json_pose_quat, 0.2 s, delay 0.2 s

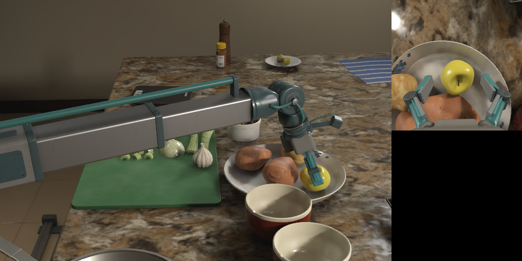R 964 342 51, 38 5 -92, -1 -100 -6, 96. Camera 669 -881 738, 0 91 -42, 100 -1 -2
{"arm": {"position": [0.964, 0.342, 0.051], "rotation": [0.030, -0.980, 0.013, -0.195], "gripper": 0.096}}

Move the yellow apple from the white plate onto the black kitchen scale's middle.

{"arm": {"position": [0.968, 0.343, 0.037], "rotation": [0.030, -0.980, 0.014, -0.196]}}
